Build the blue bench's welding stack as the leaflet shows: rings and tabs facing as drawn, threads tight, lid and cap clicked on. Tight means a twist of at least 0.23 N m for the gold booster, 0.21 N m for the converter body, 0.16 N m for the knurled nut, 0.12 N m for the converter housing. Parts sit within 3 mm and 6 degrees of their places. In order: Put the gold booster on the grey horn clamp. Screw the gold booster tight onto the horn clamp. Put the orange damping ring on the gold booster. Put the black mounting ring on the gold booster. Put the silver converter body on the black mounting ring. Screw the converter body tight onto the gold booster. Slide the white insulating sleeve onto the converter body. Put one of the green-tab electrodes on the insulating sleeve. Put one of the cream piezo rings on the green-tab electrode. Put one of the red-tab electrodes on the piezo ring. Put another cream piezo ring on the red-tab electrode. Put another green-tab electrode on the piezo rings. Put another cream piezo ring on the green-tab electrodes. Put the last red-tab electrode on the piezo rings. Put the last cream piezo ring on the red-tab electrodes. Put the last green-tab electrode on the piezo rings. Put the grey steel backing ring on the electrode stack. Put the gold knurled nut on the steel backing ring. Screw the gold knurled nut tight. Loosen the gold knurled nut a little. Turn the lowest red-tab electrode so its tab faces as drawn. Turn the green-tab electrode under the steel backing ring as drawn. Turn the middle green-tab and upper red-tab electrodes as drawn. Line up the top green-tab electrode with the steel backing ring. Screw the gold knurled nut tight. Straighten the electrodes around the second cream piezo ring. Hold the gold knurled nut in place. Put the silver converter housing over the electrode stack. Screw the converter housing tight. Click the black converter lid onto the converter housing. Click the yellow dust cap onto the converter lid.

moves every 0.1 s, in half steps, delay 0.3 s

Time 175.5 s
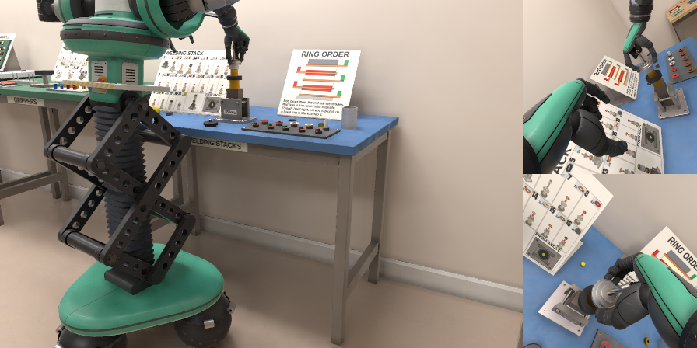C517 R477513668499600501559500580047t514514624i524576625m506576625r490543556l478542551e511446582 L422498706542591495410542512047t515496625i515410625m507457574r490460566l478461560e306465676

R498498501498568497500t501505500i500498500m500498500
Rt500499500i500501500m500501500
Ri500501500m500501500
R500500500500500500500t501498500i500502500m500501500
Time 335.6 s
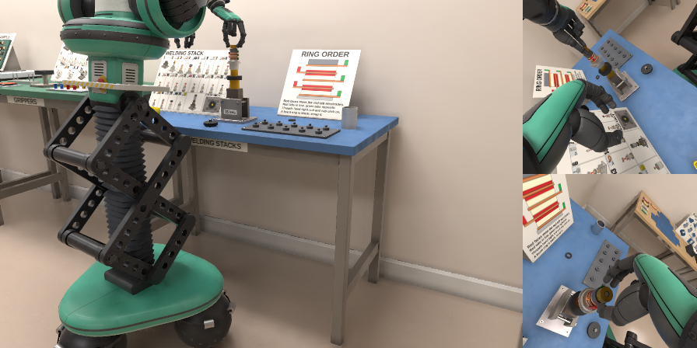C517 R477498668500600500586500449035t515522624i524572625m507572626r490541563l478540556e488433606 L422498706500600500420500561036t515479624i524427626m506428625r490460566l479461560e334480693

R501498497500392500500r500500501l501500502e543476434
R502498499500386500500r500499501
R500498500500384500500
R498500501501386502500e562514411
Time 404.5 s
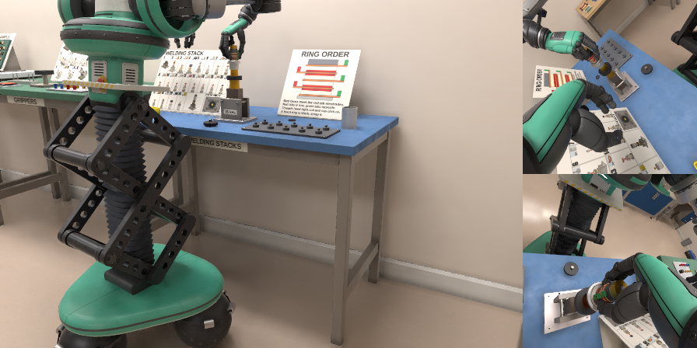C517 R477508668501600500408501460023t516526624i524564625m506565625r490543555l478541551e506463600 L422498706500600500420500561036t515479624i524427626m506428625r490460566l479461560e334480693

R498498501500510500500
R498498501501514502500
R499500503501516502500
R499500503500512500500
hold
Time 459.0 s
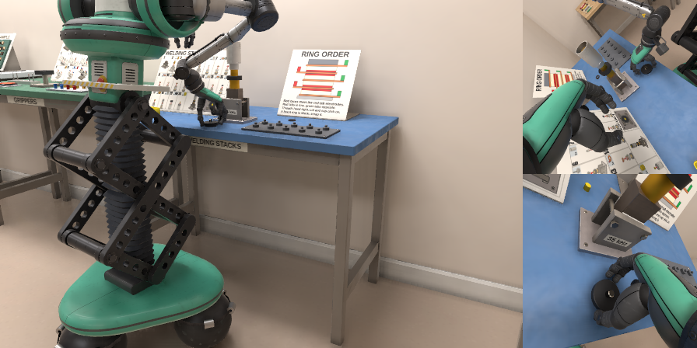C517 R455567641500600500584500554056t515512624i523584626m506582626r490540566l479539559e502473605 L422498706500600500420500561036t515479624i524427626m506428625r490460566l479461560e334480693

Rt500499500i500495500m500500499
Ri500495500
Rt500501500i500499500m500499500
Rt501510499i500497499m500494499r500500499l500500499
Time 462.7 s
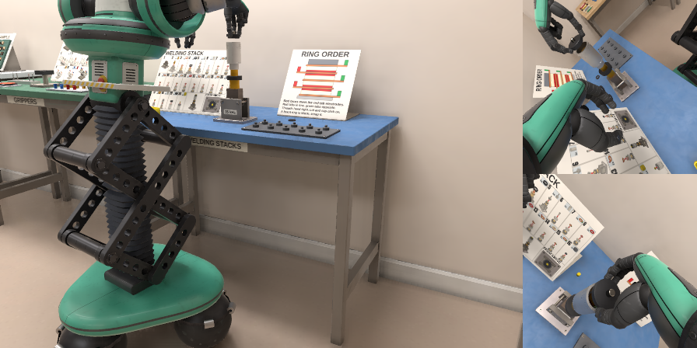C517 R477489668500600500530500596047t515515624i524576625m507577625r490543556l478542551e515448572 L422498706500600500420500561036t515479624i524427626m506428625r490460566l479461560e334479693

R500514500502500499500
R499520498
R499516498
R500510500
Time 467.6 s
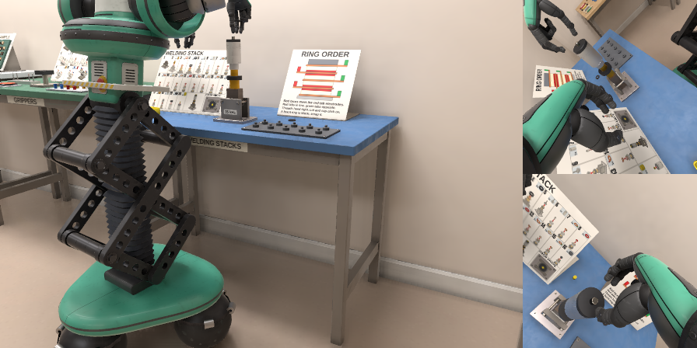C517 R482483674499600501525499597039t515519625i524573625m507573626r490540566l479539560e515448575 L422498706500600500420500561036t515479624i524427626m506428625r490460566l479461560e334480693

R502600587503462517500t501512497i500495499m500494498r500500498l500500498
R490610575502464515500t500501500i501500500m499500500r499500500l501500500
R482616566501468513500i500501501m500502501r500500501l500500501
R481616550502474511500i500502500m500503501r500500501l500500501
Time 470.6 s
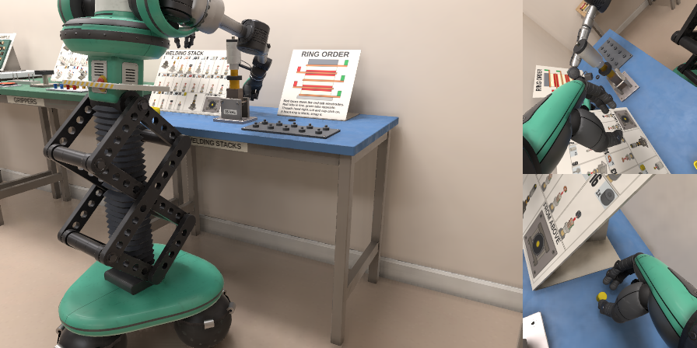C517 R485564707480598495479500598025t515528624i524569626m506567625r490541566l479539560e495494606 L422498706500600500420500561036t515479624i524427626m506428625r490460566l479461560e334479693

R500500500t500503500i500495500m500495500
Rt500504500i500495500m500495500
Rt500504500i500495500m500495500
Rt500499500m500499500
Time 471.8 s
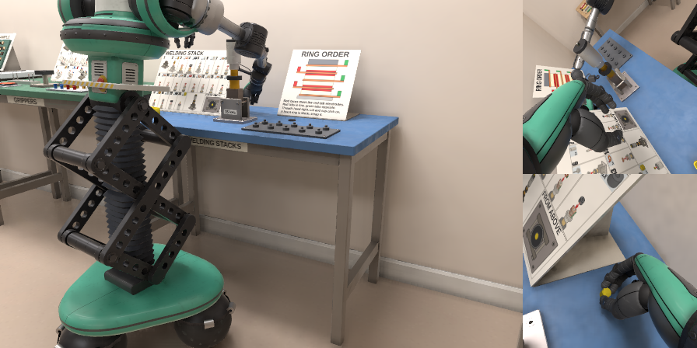C517 R485566707480598496479500598010t516535624i524560625m506559625r490540563l479539556e494495606 L422498706500600500420500561036t515479624i524427626m506428625r490460566l479461560e334479693

R500498500t501509497l500500498
R500490500t501510497r500501498l500501498
R500478500
R499452498i499495498l500501499
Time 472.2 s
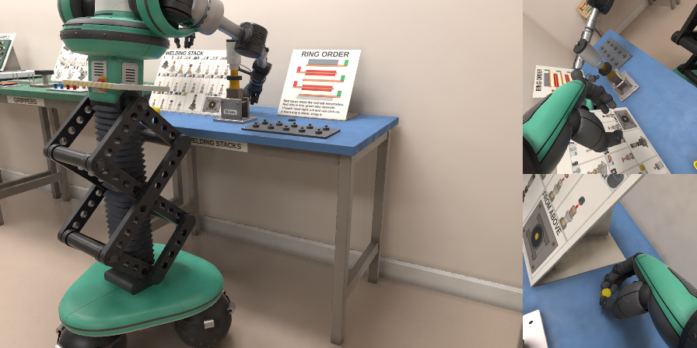C517 R485566707480598496479500598010t515534624i524559626m507559625r491540559l479540553e494495606 L422498706500600500420500561036t515479624i524427626m506428625r490460566l479461560e334479693

R499426498r499501499l500501499e531460489
R499396498500506500500e538442482
R495378496498512501500e541432479
R491368492499516503500m499495498r500502499e539426475
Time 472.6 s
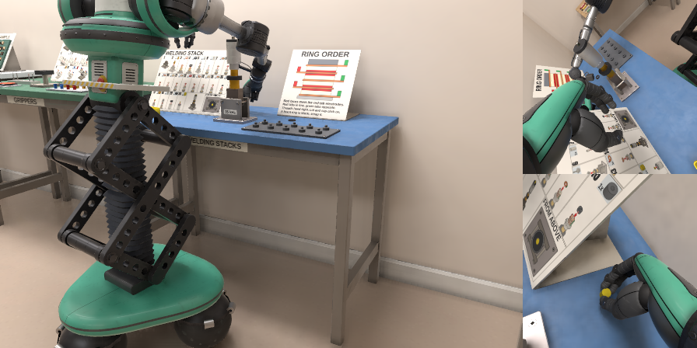C517 R485560707481598496479500598009t515534624i524559626m507559625r491541557l479541552e498491605 L422498706500600500420500561036t515479624i524427626m506428625r490460566l479461560e334479693

R486370487498518501500
R485366486500522500500
R480368481500524500500
R476372475500524500500e515422473
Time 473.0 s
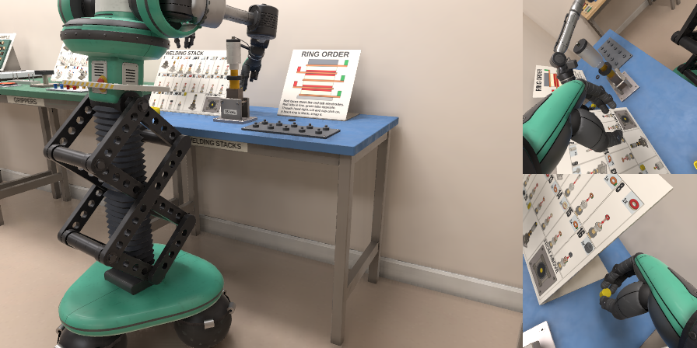C517 R484538706480598497486500599009t515534624i524559625m506559625r490542556l478542551e504480601 L422498706500600500420500561036t515479624i524427626m506428625r490460566l479461560e334480693

R471374466498524501500
R468380452498526501500
R467388438498524501500
R472404419498522501500
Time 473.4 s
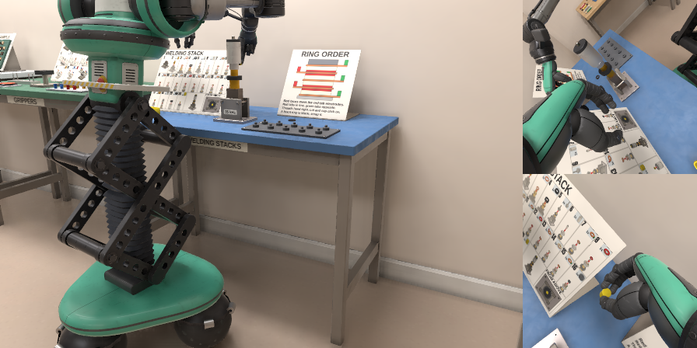C517 R480508702480598502505499600009t515534624i524559625m506558625r490543556l478542551e510460594 L422498706500600500420500561036t515479624i524427626m506428625r490460566l479461560e334479693

R482424400498520501500e520454422
R501454389498518501500
R517480393498514501500
R524498422
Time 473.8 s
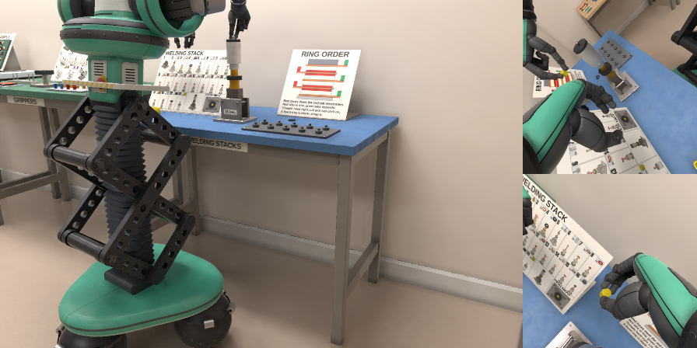C517 R473487688480598505522499598009t515534624i524559625m506558625r490543556l478542551e513450582 L422498706500600500420500561036t515479624i524427626m506428625r490460566l479461560e334479693

R521508453498502501500
R512510481
hold
hold
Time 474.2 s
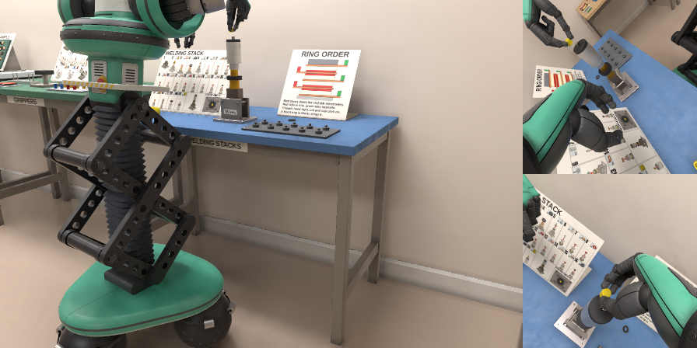C517 R476483669481598508530498595009t515534624i524559625m506558625r490543556l478542551e517450566 L422498706500600500420500561036t515479624i524427626m506428625r490460566l479461560e334480693

hold
R499510498499500498500
R498520497500500496500
R498524497
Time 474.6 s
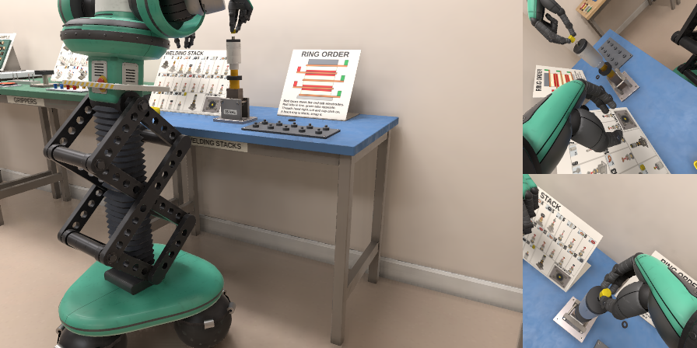C517 R477484668480598507530499595009t515534624i524559625m506558625r490543556l478542551e517451565 L422498706500600500420500561036t515479624i524427626m506428625r490460566l479461560e334480693

R499522498
R500514500
hold
hold
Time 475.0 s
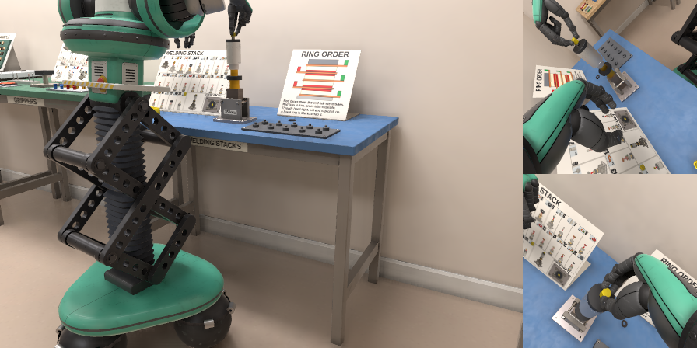C517 R477487667482598507530499595009t515534624i524559625m506558625r490543556l478542551e517452565 L422498706500600500420500561036t515479624i524427626m506428625r490460566l479461560e334480693

Rt502512497i499494498m500495498
R500502500t502519493i498491496m500491496
R500506500t502521492i498490496
R500510500i498490496m500490495
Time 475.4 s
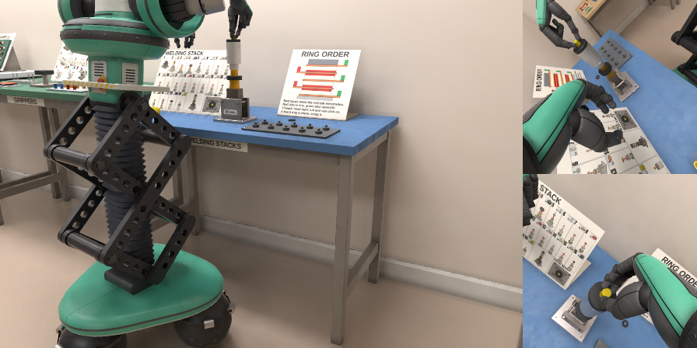C517 R477489667482598507530499595009t515534624i524559625m506558625r490543556l478542551e517452565 L422498706500600500420500561036t515479624i524427626m506428625r490460566l479461560e334480693

R500512500
R500514500500500500500
R500516500
R499518498
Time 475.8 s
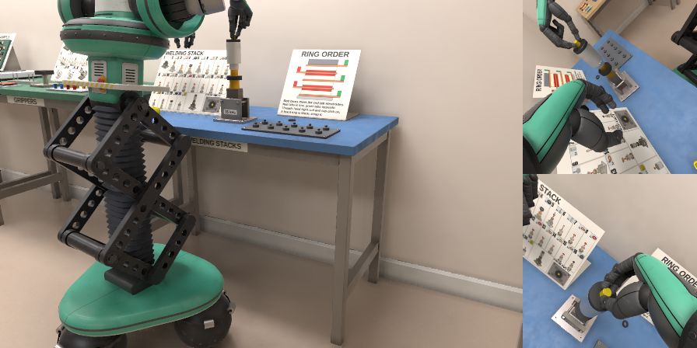C517 R477489668483598507530498595008t515535624i524559625m506558625r490543556l478542551e518453565 L422498706500600500420500561036t515479624i524427626m506428625r490460566l479461560e334480693

hold
hold
hold
hold
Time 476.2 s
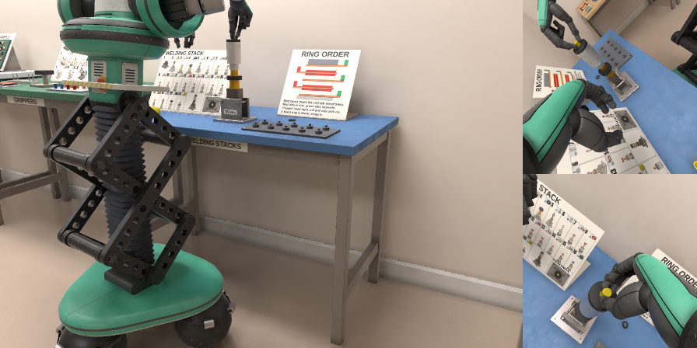C517 R477490668483598509530497595008t516535624i524558625m507558624r490543556l478542551e518453565 L422498706500600500420500561036t515479624i524427626m506428625r490460566l479461560e334480693

R500508500
R500502500e498494501
R498496501e498492501
R498492501e498492501
R500490500
R500490500
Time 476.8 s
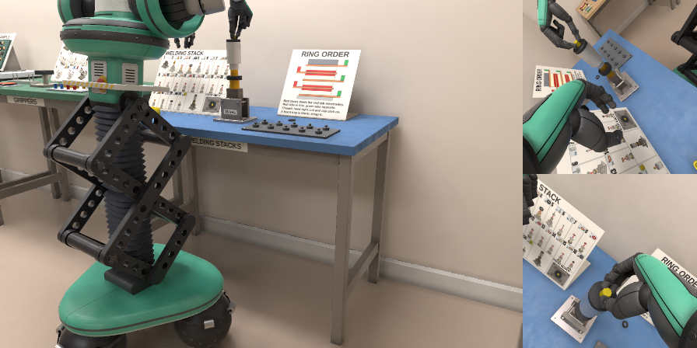C517 R477489668483598508530498595008t516535624i524559625m507558625r490543556l478542551e518452565 L422498706500600500420500561036t515479624i524427626m506428625r490460566l479461560e334480693

R500490500
hold
hold
R499494498t502516495i499492498m499492497
R499498498t501505498i500497499m500497499
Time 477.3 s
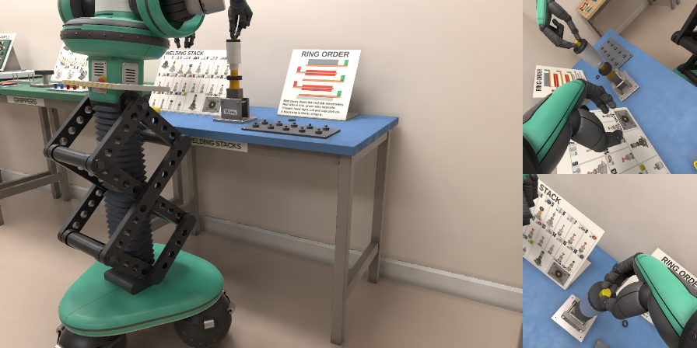C517 R477489668482598507530499595009t515535624i524559625m507559625r490543556l478542551e517451565 L422498706500600500420500561036t515479624i524427626m506428625r490460566l479461560e334479693

Rt500499500i500501500m500501500
Rt500499500i499502500m500502500
Rt500499500i499502500m500502500
Rt500498500i500502500m500503500
R500502500t500495500i500505500m500506500r500499501l500499501
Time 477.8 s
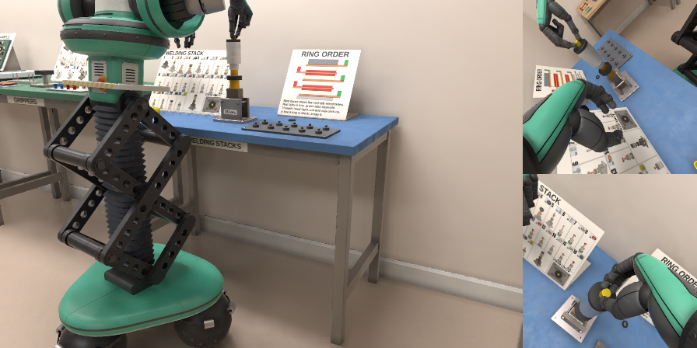C517 R477488668483598508530498595012t515533624i524560625m507560626r490543556l478542551e517452565 L422498706500600500420500561036t515479624i524427626m506428625r490460566l479461560e334479693

Rt500494500i500506500m500506500r500499502l501498503
R500504500t500496500i500504500r500498506l501498505
Ri500502500r500499504l500499504
hold
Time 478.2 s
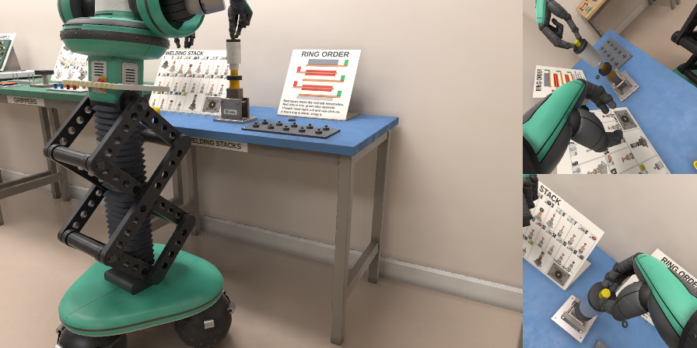C517 R477488668482598507530498595020t515529624i524564625m506565626r490542557l478541552e517452565 L422498706500600500420500561036t515479624i524427626m506428625r490460566l479461560e334479693

Rr500498503l500500502
Rr500498503
Rr500499503l501500502
R499492498
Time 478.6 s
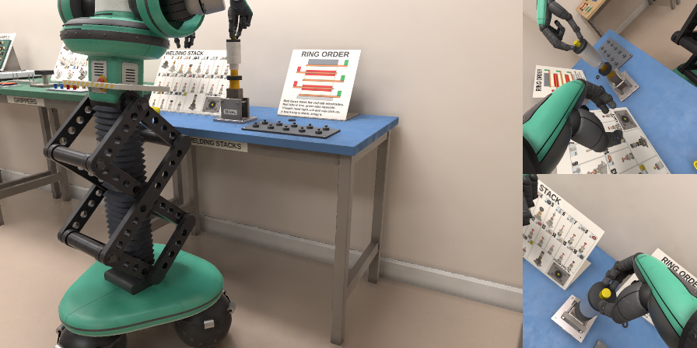C517 R477489668482598507530498595025t515527624i524567625m507567626r490541561l478539556e517452565 L422498706500600500420500561036t515479624i524427626m506428625r490460566l479461560e334479693

R499478498r500501501l500500502
R504458486r500501501
R512438465l500500501
R525434435r500500501
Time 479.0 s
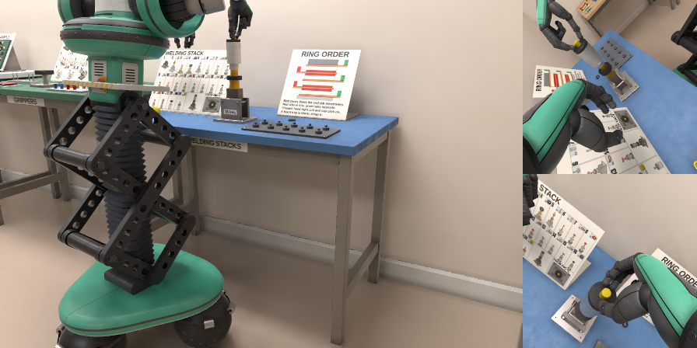C517 R477488667482598507530498595025t515527624i524567625m507567626r490539565l479539558e517452565 L422498706500600500420500561036t515479624i524427626m506428625r490460566l479461560e334479693

R534450407
R540470394e496518389
R539486395
R530498416
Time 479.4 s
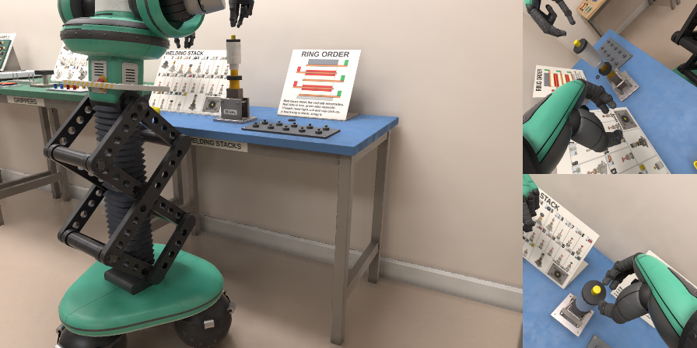C517 R481477658483598508530498595026t515527624i524567625m507567626r490540566l478539560e517451553 L422498706500600500420500561036t515479624i524427626m506428625r490460566l479461560e334479693

R519508445
R510510473
R504506491
hold
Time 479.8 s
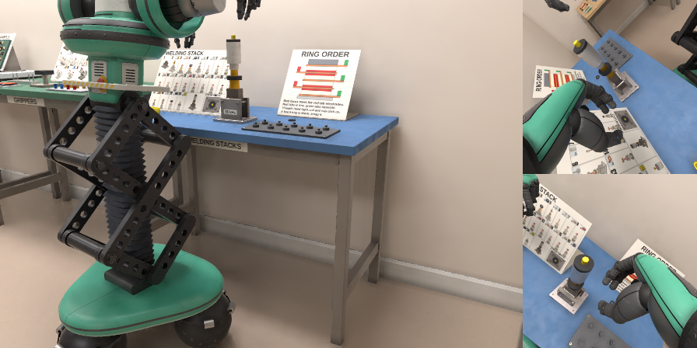C517 R488474639483598508530497595026t515527624i524567625m507567626r490540566l479539560e515456535 L422498706500600500420500561036t515479624i524427626m506428625r490460566l479461560e334480693

hold
hold
hold
hold
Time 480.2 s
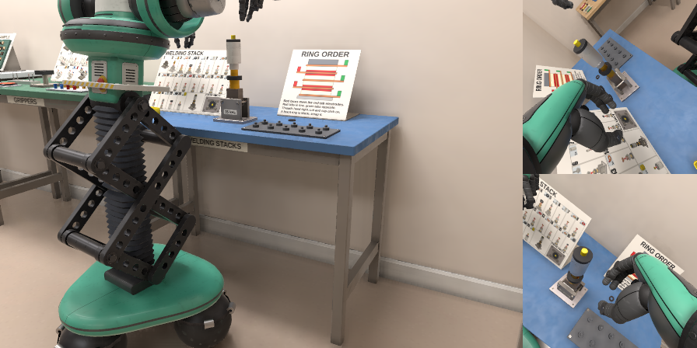C517 R488475637483598507530498595026t515527624i524567625m507567626r490540566l479539560e515457534 L422498706500600500420500561036t515479624i524427626m506428625r490460566l479461560e334480693

R499496498
hold
hold
R500500500
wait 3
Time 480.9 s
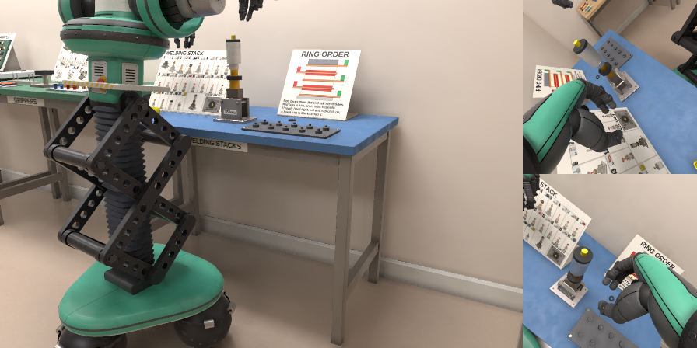C517 R488475637483598507530498595026t515527624i524567625m507567626r490540566l479539560e515457534 L422498706500600500420500561036t515479624i524427626m506428625r490460566l479461560e334480693

hold
hold
hold
hold
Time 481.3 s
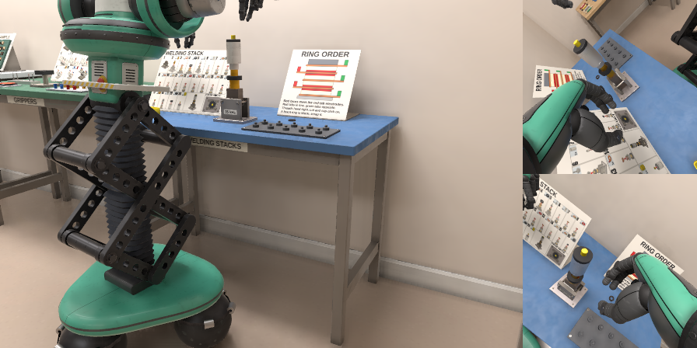C517 R488475637483598507530498595026t515527624i524567625m507567626r490540566l479539560e515457534 L422498706500600500420500561036t515479624i524427626m506428625r490460566l479461560e334480693

hold
hold
hold
hold
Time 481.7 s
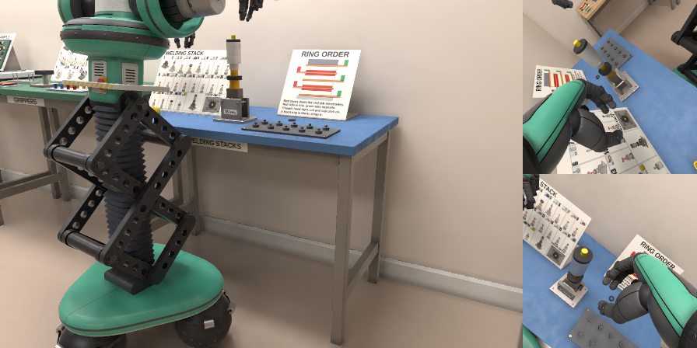C517 R488475637483598507530498595026t515527624i524567625m507567626r490540566l479539560e515457534 L422498706500600500420500561036t515479624i524427626m506428625r490460566l479461560e334480693

done
